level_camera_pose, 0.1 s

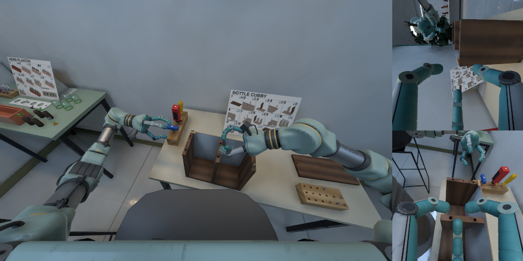R 99 404 281, -79 56 27, 47 27 84, 30, tips 0 -23 133, 20 11 133, -20 12 133. L -145 460 411, 97 14 -17, -21 86 -47, 60, tips 0 38 147, 33 -19 147, -33 -19 147. Base. Head 0 49. Camera 729, 0 75 66, 100 0 0
R525601320421556527547527584030t500500500i500500500m500500500 L464615353597514483479586453060t500500500i500500500m500500500 B500500500 E500500

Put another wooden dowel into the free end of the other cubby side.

R527604316413539529544537582030
